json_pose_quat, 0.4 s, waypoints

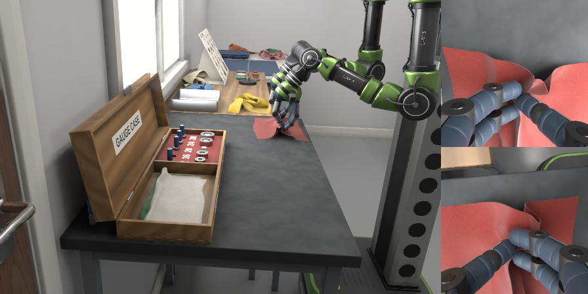R 399 -82 46, -2 0 -100, -100 -1 2, 0, tips 0 -7 146, 12 4 146, -12 5 147. L 395 88 46, -1 0 -100, 100 1 -1, 0, tips 0 10 147, 12 -2 147, -12 -2 147. Base. Camera 551 1400 464, 5 -93 -36, -100 -6 3
{"right": {"position": [0.399, -0.082, 0.046], "rotation": [0.006, 0.710, -0.704, -0.008], "gripper": 0.000, "thumb": [0.000, -0.007, 0.146], "index": [0.012, 0.004, 0.146], "middle": [-0.012, 0.005, 0.147]}, "left": {"position": [0.395, 0.088, 0.046], "rotation": [0.005, -0.704, -0.710, 0.003], "gripper": 0.000, "thumb": [0.000, 0.010, 0.147], "index": [0.012, -0.002, 0.147], "middle": [-0.012, -0.002, 0.147]}, "base": [0.000, 0.000, 0.000]}

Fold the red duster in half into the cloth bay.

{"right": {"position": [0.400, -0.082, 0.055], "thumb": [0.000, 0.003, 0.142], "index": [0.012, -0.002, 0.144], "middle": [-0.012, -0.004, 0.143]}, "left": {"position": [0.398, 0.088, 0.054], "rotation": [0.006, -0.704, -0.710, 0.003], "thumb": [0.000, -0.003, 0.142], "index": [0.012, 0.006, 0.143], "middle": [-0.012, 0.007, 0.143]}}
